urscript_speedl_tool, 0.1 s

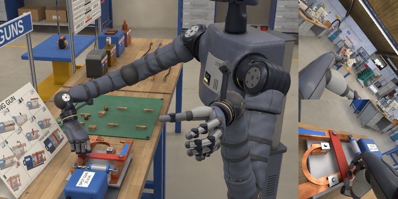R -261 817 1312, 0 100 0, 58 0 -82, 15, tips 17 26 107, 17 69 107, 6 43 74, -10 40 66, -21 39 59. L 52 371 691, -92 -3 -40, -40 11 91, 96, tips 15 12 123, 21 -106 124, 4 -106 125, -13 -107 122, -28 -104 102. Base. Camera 872, 0 41 91, 100 1 0

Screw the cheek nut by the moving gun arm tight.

speedl(in_tool([0.000, 0.011, 0.001, 0.01, 0.00, -1.90]), a=5) # right
rq_move(214) # right
set_thumb([0.000, 0.000, 0.000]) # right
set_index([0.000, 0.000, 0.000]) # right
set_middle([0.000, 0.000, 0.000]) # right
set_ring([0.000, 0.000, 0.000]) # right
set_little([0.000, 0.000, 0.000]) # right
speedl(in_tool([0.000, 0.000, 0.000, 0.00, 0.00, 0.00]), a=5) # left
rq_move(0) # left
set_thumb([0.000, 0.000, 0.000]) # left
set_index([0.000, 0.000, 0.000]) # left
set_middle([0.000, 0.000, 0.000]) # left
set_ring([0.000, 0.000, 0.000]) # left
set_little([0.000, 0.000, 0.000]) # left
set_base([0.000, 0.000, 0.00])
